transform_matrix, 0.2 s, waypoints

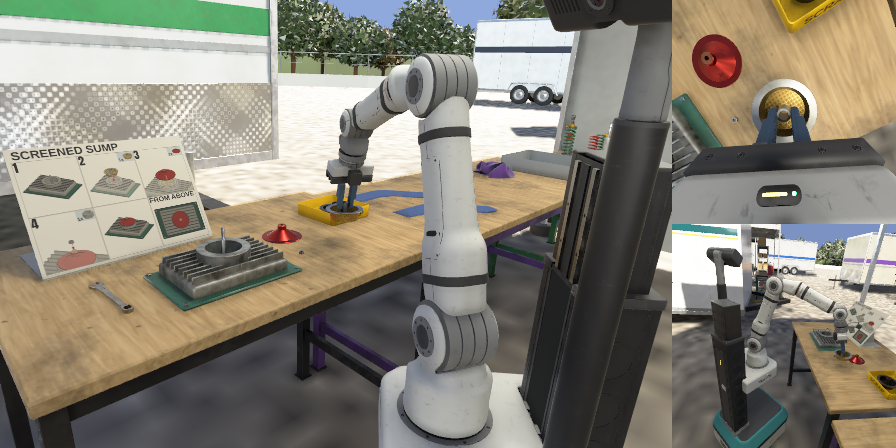R 274 -494 121, 11 -26 -96, -91 -42 1, 19. Base. Camera 213 685 461, 7 -94 -32, -100 -8 3
matrix: 0.401 -0.909 0.111 0.274 -0.872 -0.416 -0.257 -0.494 0.280 0.006 -0.960 0.121; gripper: 0.019
base: 0.000 0.000 0.000

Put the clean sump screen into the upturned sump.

matrix: 0.498 -0.856 0.139 0.313 -0.823 -0.517 -0.235 -0.460 0.273 0.003 -0.962 0.147; gripper: 0.000
